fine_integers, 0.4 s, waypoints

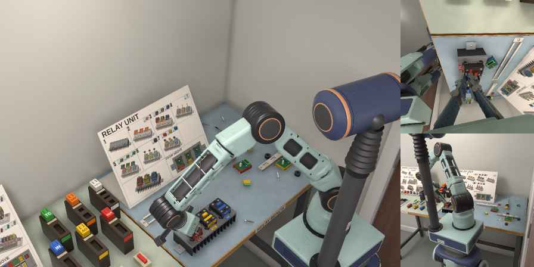R 281 337 112, 20 -52 -83, 93 36 -1, 8. Base. Camera -496 985 1382, 58 -49 -65, -62 -78 4
28085,33738,11209,14730,21617,-4590,785,0,0,0

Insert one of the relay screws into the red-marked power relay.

28058,33791,10483,14731,21624,-4572,554,-1,0,0
